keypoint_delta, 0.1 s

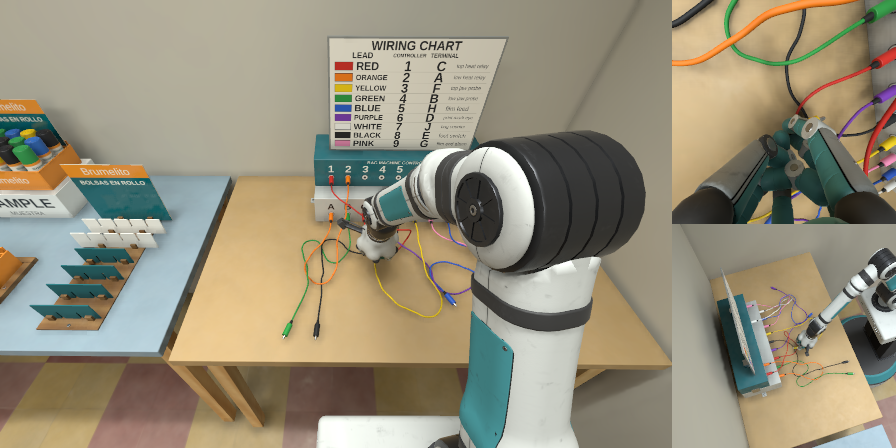R 109 678 551, 4 96 29, 98 -9 16, 16, tips 0 24 104, 11 -6 148, 6 11 148, 4 -11 125, 23 9 79. Base. Head 0 45. Camera 1557, 0 71 71, 100 0 0

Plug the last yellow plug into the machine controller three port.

R499478507493501498503500502t500503494i495513495m502485494r508494488l498497513
